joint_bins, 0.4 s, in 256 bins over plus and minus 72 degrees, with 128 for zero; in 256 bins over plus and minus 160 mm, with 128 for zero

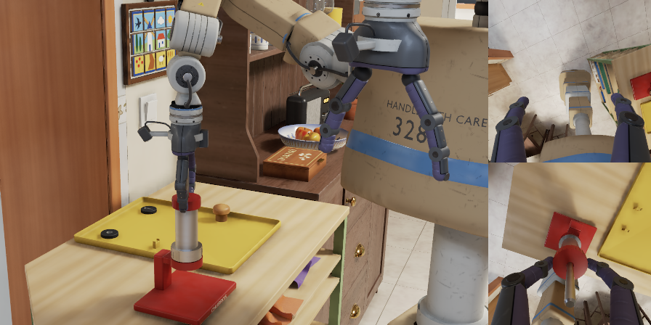R joints -17 121 6 133 -60 12 -75, 250 -433 212, 0 0 -100, -78 -62 0, 45, tips 0 -31 146, 0 31 146. L joints 150 -12 -141 72 -40 74 -89, 404 68 434, 0 0 -100, 0 -100 0, 126, tips 0 75 146, 0 -74 147. Torso joints 639. Base. Camera 1030 451 633, -70 -66 -28, -69 72 2

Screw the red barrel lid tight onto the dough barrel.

127 128 130 128 127 128 193 61 128 129 128 128 128 128 128 128 128 128 128 128 128 255 128 128 128 128 128 128 128 128 128 128
